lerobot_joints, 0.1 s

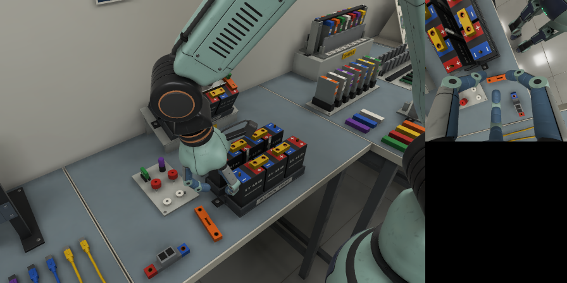R joints -35 13 123 -23 52 -70, 305 146 139, -3 -31 -95, -52 82 -25, 39, tips 0 -28 146, 24 14 147, -24 14 147. Torso joints 289. Base. Camera -11 444 584, 59 -52 -62, -67 -74 -1
{"j1.pos": -35.0, "j2.pos": 13.3, "j3.pos": 122.9, "j4.pos": -22.6, "j5.pos": 52.2, "j6.pos": -69.8, "grip.pos": 28, "thumb_x.pos": 0.0, "thumb_y.pos": -27.6, "thumb_z.pos": 146.5, "index_x.pos": 24.3, "index_y.pos": 13.5, "index_z.pos": 146.6, "middle_x.pos": -23.9, "middle_y.pos": 13.6, "middle_z.pos": 146.6, "t1.pos": 288.7, "forward.pos": 0.0, "left.pos": 0.0, "turn_left.pos": 0.0}

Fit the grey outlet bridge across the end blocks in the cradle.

{"j1.pos": -38.2, "j2.pos": 15.1, "j3.pos": 120.5, "j4.pos": -17.6, "j5.pos": 48.2, "j6.pos": -78.3, "grip.pos": 27, "thumb_x.pos": 0.0, "thumb_y.pos": -27.1, "thumb_z.pos": 146.5, "index_x.pos": 24.2, "index_y.pos": 13.0, "index_z.pos": 146.0, "middle_x.pos": -23.9, "middle_y.pos": 13.8, "middle_z.pos": 146.5, "t1.pos": 288.7, "forward.pos": 0.0, "left.pos": 0.0, "turn_left.pos": 0.0}
